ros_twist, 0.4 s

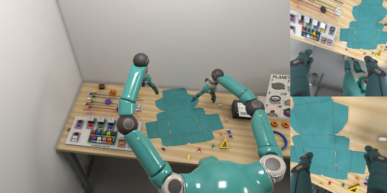R 649 -134 121, 1 22 -97, 2 -97 -22, 126, tips 0 -75 146, 12 74 147, -12 74 147. L 515 281 417, 0 0 -100, 0 -100 0, 126, tips 0 75 145, 12 -74 147, -12 -74 147. Base. Camera -347 367 1406, 65 -7 -76, -15 -99 -3

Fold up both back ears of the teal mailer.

right_twist: {linear: {x: -0.006, y: -0.041, z: 0.003}, angular: {x: -0.20, y: 0.06, z: -0.07}}
right_gripper: {position: 0.126}
right_thumb: {thumb_x: 0.000, thumb_y: 0.000, thumb_z: 0.000}
right_index: {index_x: 0.000, index_y: 0.000, index_z: 0.000}
right_middle: {middle_x: 0.000, middle_y: 0.000, middle_z: 0.000}
left_twist: {linear: {x: 0.000, y: 0.000, z: 0.000}, angular: {x: 0.00, y: 0.00, z: 0.00}}
left_gripper: {position: 0.126}
left_thumb: {thumb_x: 0.000, thumb_y: 0.000, thumb_z: 0.000}
left_index: {index_x: 0.000, index_y: 0.000, index_z: 0.000}
left_middle: {middle_x: 0.000, middle_y: 0.000, middle_z: 0.000}
cmd_vel: {linear: {x: 0.000, y: 0.000}, angular: {z: 0.000}}
